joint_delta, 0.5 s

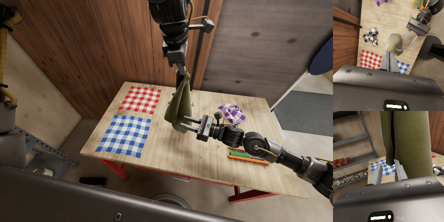R joints 43 40 -75 111 -7 5 51, 475 -7 1048, 25 96 -10, 97 -25 1, 34. L joints 130 12 -106 101 -62 21 94, 534 31 1280, 26 -21 -94, -97 -3 -26, 2. Torso joints 847. Base. Camera 126 14 1538, 63 12 -77, 18 -98 0

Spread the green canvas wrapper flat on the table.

R503466499480497485496500 L500500500500500500500498 B500500500
